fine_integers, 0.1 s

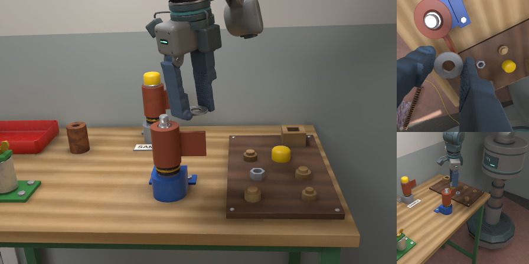R 665 178 158, -6 -10 -99, -45 -89 11, 38. Camera 424 831 399, 33 -86 -39, -94 -34 -5
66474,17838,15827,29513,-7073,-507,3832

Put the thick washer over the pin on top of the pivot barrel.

70663,18428,16719,29417,-7733,-456,2844
